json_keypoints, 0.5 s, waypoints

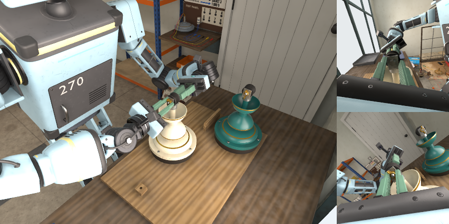R 409 99 1077, 0 100 -1, 88 0 -47, 14. L 408 158 1076, 1 -100 2, -93 -1 -36, 30. Base. Camera 773 -351 1529, -48 60 -65, 78 62 -1
{"right": {"points": [409.1, -20.8, 1077.7, 394.1, 99.3, 1084.8, 424.2, 99.1, 1068.9]}, "left": {"points": [406.8, 278.1, 1073.9, 384.5, 157.7, 1066.6, 431.4, 158.4, 1084.9]}, "base": [0.0, 0.0, 0.000]}

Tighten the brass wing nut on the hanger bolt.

{"right": {"points": [409.2, -20.8, 1077.9, 378.1, 99.3, 1093.1, 440.1, 99.1, 1060.6]}, "left": {"points": [407.2, 277.6, 1074.1, 384.7, 157.2, 1067.1, 431.8, 157.9, 1085.4]}}
